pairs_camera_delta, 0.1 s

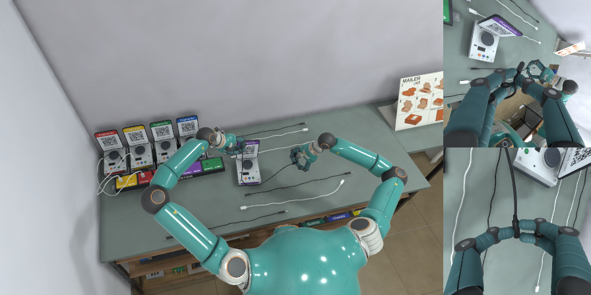R 353 74 1493, -37 43 82, -43 -86 26, 6, tips 0 -13 129, 12 10 130, -12 10 130. L 85 0 1322, 61 17 77, 67 -63 -39, 0, tips 0 4 144, 12 -9 146, -12 0 145. Base. Camera 1388, -1 -59 -80

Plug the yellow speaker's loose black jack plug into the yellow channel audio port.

R: position x=-24 y=-15 z=-40 rotation rx=+2.8 ry=-7.4 rz=+4.8 grip=-6 thumb thumb_x=+0 thumb_y=+4 thumb_z=-2 index index_x=+0 index_y=-3 index_z=-2 middle middle_x=+0 middle_y=-3 middle_z=-2 | L: position x=-36 y=-10 z=-2 rotation rx=-0.1 ry=-0.1 rz=+0.0 thumb thumb_x=+0 thumb_y=-18 thumb_z=-10 index index_x=+0 index_y=+16 index_z=-7 middle middle_x=+0 middle_y=+12 middle_z=-7 | base forward=+0 left=+0 turn_left=+0.0
